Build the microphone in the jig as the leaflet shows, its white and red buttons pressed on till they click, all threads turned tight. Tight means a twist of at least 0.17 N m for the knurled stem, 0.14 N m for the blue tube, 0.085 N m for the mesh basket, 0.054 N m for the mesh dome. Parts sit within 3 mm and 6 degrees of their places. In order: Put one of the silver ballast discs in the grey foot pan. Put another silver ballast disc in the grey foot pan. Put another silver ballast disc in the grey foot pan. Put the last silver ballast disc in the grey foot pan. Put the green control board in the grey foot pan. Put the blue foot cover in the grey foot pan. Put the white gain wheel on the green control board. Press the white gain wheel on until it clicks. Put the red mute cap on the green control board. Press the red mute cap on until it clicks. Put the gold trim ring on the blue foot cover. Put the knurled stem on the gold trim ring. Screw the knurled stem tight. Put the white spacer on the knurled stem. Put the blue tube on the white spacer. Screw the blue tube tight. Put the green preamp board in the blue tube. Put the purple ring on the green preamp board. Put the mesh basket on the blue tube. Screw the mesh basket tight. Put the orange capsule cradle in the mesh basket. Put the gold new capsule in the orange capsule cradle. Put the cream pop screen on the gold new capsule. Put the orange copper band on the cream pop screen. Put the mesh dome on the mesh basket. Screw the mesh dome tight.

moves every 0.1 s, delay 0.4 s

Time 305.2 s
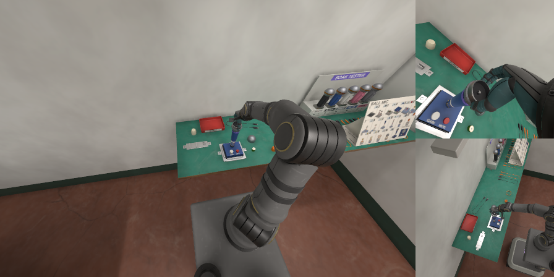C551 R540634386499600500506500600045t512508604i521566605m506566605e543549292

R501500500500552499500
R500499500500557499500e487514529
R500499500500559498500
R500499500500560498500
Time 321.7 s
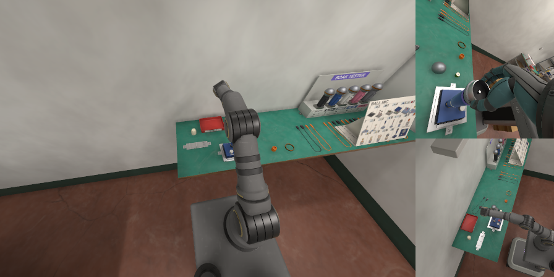C551 R541634386500600500588500453045t513510604i520568605m505568605e524569320

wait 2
Rt500504500i500498500m500498500
R501500500500498500500t499500500i500499500m500499500
R501500500500492500500t500499500i500501500m500501500
R501499500500485500500t500498500i500502500m500502500
R501499500500475500500t500498500i500503500m500503500
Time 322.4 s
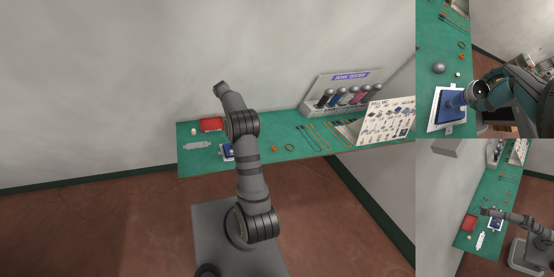C551 R541634386500600500589500453046t514509604i520568605m505568605e524569320

R501500500500465500500t500497500i500504500m500503500
R501500500500454500500t500495500i500505500m500505500
R501499500500447500500t499497500i500504500
R500499500500443500500
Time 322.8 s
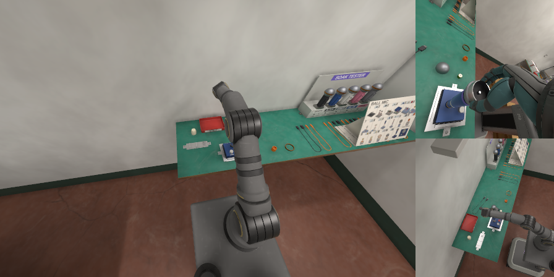C551 R541634386500600500595500470050t514507604i520569605m505570605e524566317

R500499500500442500500
R499500500500442501500
R499500500500444501500
R500500500500450501500
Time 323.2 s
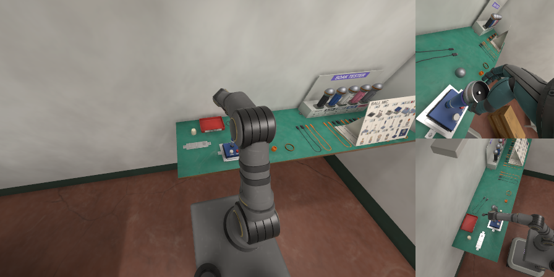C551 R541634386500600500594500533058t513503604i520574605m505574605e527555304

R500499501500456500500
R500499502500462500500
R501500502500465500500
R501500501500466500500
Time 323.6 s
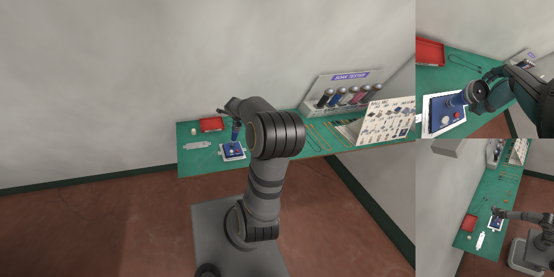C551 R541635386500600499549501587058t513503604i520574605m505575605e533549294

R501500501500467501500e535505500
R500500501500466501500
R501499501500464501500
R500499501501459501500
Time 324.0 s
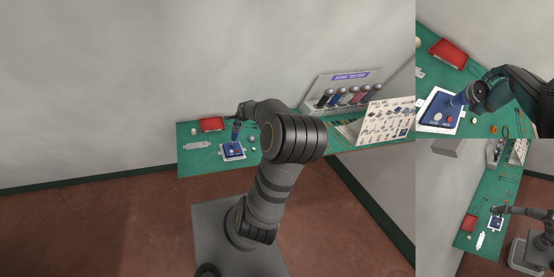C551 R541635386501600499505501600058t513503604i520574605m505575605e540549292

R500498501501454501500
R501499500501448501500
R501499500500443500500
R501500500500442500500
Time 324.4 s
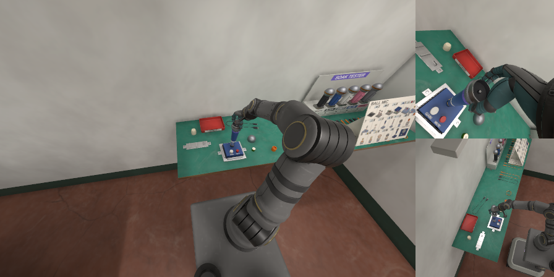C551 R540635386500600499460501591058t513503604i520574605m505575605e556553294

R501501500500443500500
R500501499500448500500
R500501499499455500500
R500500499499465500500
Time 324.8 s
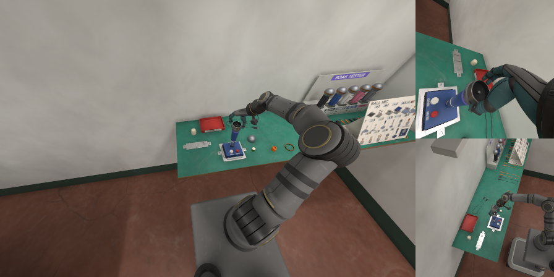C551 R540634386500600500410500544058t513503604i520574605m505575605e570567302

R500500499499475500500
R500500500500486499500
R500500500500494499500
hold
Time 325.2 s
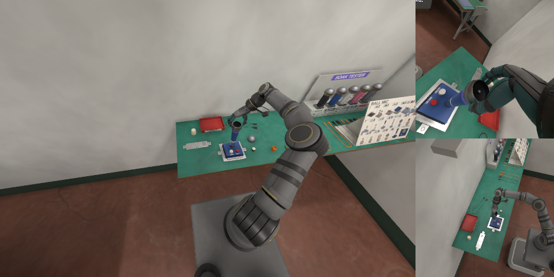C551 R540634386500600500401500485058t513503604i520574605m505575605e569579315

hold
hold
hold
R499499500
